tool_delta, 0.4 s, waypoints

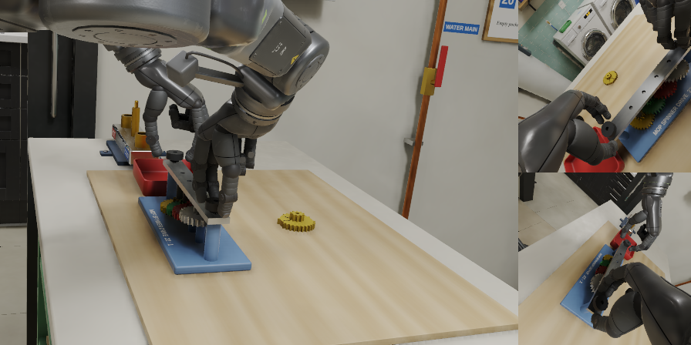R -26 254 746, 0 100 -1, -43 1 90, 36, tips 15 21 124, 24 72 126, 6 72 126, -10 40 66, -22 40 59. L -105 254 958, -1 100 0, -100 -1 -3, 36, tips 15 -21 124, 24 -72 125, 7 -72 125, -10 -40 66, -21 -39 60. Base. Camera 355, 3 28 96, 99 -10 0

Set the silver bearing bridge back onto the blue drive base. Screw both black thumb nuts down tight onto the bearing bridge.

R499499500500499399499t500499500i500500500m500500500r500500499l500500500 L502498500500500399500t500500500i500500500m500501500r500500500l500500500 B500500500
